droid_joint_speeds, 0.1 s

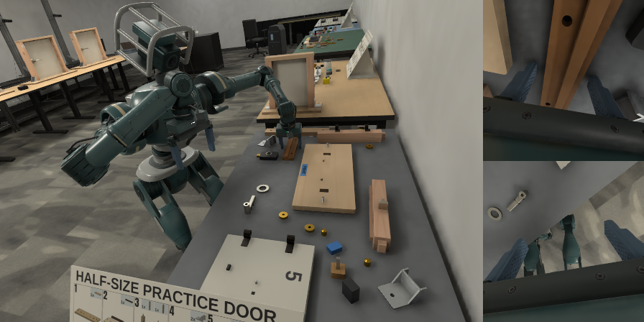R joints 96 42 -65 112 -74 115 -105, 382 -166 1015, 0 0 -100, 0 -100 0, 110. L joints 69 88 -90 124 71 -87 -25, 295 424 756, -11 23 -97, -90 -43 0, 74. Torso joints 282. Base. Camera 1012 -588 1378, -64 60 -48, 73 66 -14

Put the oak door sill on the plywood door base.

[0.00, 0.00, 0.00, 0.00, 0.00, 0.00, 0.00, 0.00, 0.00, 0.00, 0.00, 0.00, 0.00, 0.00, 0.00, 0.68, 0.000, 0.000, 0.000, 0.00]
